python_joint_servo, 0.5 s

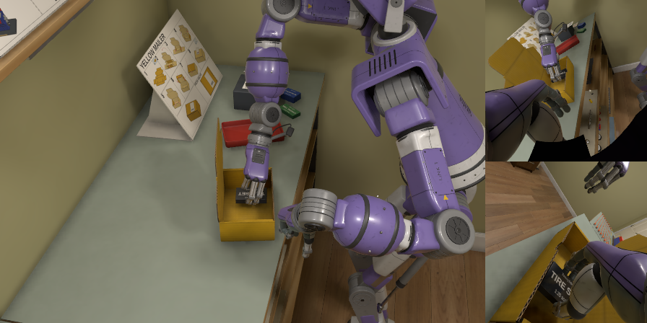R joints 129 -8 -146 100 -24 -12 113, 408 135 863, 30 4 -95, -15 99 0, 45, tips 15 15 124, 24 75 125, 6 75 125, -10 43 56. L joints -10 43 51 120 93 -98 -59, 258 392 951, 0 0 -100, -50 86 0, 54, tips 15 -13 124, 24 -81 125, 6 -81 126, -10 -40 66. Torso joints 463. Base. Camera 204 1338 1921, 14 -78 -61, -99 -15 -4
right.servo_j([2.251, -0.141, -2.540, 1.752, -0.426, -0.209, 1.978])
right.gripper.move(0.045)
right.move_thumb(0.015, 0.015, 0.124)
right.move_index(0.024, 0.075, 0.125)
right.move_middle(0.006, 0.075, 0.125)
right.move_ring(-0.010, 0.043, 0.056)
left.servo_j([-0.170, 0.751, 0.893, 2.098, 1.626, -1.707, -1.034])
left.gripper.move(0.054)
left.move_thumb(0.015, -0.013, 0.124)
left.move_index(0.024, -0.081, 0.125)
left.move_middle(0.006, -0.081, 0.126)
left.move_ring(-0.010, -0.040, 0.066)
torso.move(0.463)
base.move(0.000, 0.000, 0.000)

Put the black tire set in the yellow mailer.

right.servo_j([2.159, -0.125, -2.534, 1.695, -0.355, -0.209, 1.842])
right.gripper.move(0.030)
right.move_thumb(0.016, 0.030, 0.122)
right.move_index(0.023, 0.068, 0.124)
right.move_middle(0.006, 0.066, 0.123)
right.move_ring(-0.010, 0.042, 0.056)
left.servo_j([-0.169, 0.751, 0.891, 2.096, 1.625, -1.706, -1.035])
left.move_thumb(0.015, -0.013, 0.125)
